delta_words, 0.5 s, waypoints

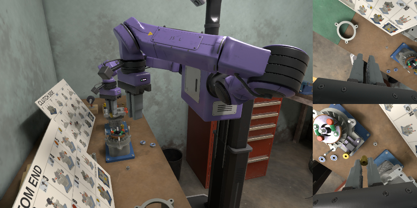R -225 365 900, 1 100 0, -92 1 38, 16. L -64 217 516, 0 100 0, -63 0 78, 13. Base. Camera 534, 0 34 94, 100 1 0

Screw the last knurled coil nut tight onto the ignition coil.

R left 2 up 1 near 31 tipnear 1 ccw 17 close 16 L right 0 B500500500
